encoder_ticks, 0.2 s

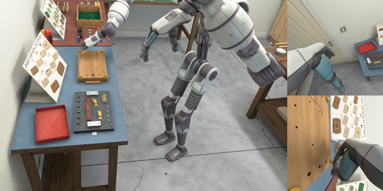R joints 50 77 -74 111 3 -56 43, 589 -561 886, 18 -67 -72, 97 26 1, 2, tips 24 40 133, 27 70 136, 9 55 81. L joints 90 65 -42 103 73 -98 29, 646 428 1414, 0 0 -100, -100 0 0, 119, tips 21 14 152, 30 -130 154, 6 -130 154. Torso joints 555. Base. Camera 1181 1108 1906, -45 -63 -64, -86 51 10
2614,2928,1211,3314,2079,1411,2532,2,24,40,133,27,70,136,9,55,81,3073,2783,1575,3223,2881,930,2382,119,21,14,152,30,-130,154,6,-130,154,555,0,0,2048

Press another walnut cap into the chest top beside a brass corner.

2594,2911,1208,3288,2043,1422,2553,0,25,45,131,28,66,134,9,54,82,3073,2784,1576,3224,2882,930,2382,119,21,14,152,30,-130,154,6,-130,154,555,0,0,2048
